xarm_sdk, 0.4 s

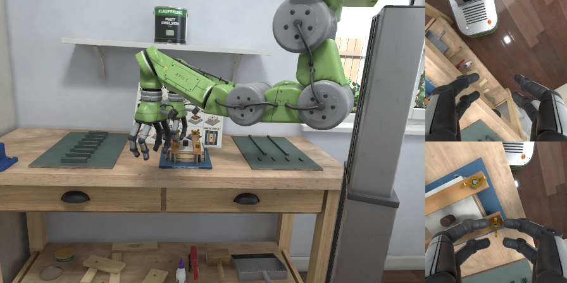R 530 -134 984, 0 0 -100, -6 100 0, 21, tips 19 -18 131, 18 19 131, -18 18 131, -18 -18 131. L 482 127 1024, 0 -1 -100, 25 97 -1, 60, tips 18 38 147, 18 -38 147, -18 -38 146, -18 38 146. Base. Camera 20 953 1323, 30 -91 -27, -94 -33 6
right.set_servo_cartesian([530.3, -133.9, 984.1, 179.7, 0.1, -176.5])
right.set_gripper_position(142)
right.move_thumb(18.7, -18.4, 130.7)
right.move_index(18.4, 18.6, 130.5)
right.move_middle(-18.4, 18.4, 131.0)
right.move_ring(-18.4, -18.2, 130.6)
left.set_servo_cartesian([482.2, 127.2, 1023.5, -179.6, 0.2, 165.6])
left.set_gripper_position(401)
left.move_thumb(18.4, 38.0, 146.7)
left.move_index(18.4, -37.5, 146.6)
left.move_middle(-18.4, -38.0, 146.4)
left.move_ring(-18.4, 37.8, 146.3)
base.move(0.0, 0.0, 0.0)

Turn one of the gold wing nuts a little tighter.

right.set_servo_cartesian([528.7, -134.2, 973.3, 180.2, 0.1, -176.0])
right.set_gripper_position(70)
right.move_thumb(18.7, -12.4, 130.7)
right.move_index(18.4, 13.6, 130.5)
right.move_middle(-18.4, 13.2, 131.0)
right.move_ring(-18.4, -13.0, 130.6)
left.set_servo_cartesian([482.2, 127.4, 1023.5, -179.6, 0.3, 165.6])
left.set_gripper_position(405)
left.move_index(18.4, -37.7, 146.2)
left.move_middle(-18.4, -38.0, 146.0)
left.move_ring(-18.4, 38.0, 146.1)
base.move(-0.1, -0.1, 0.0)
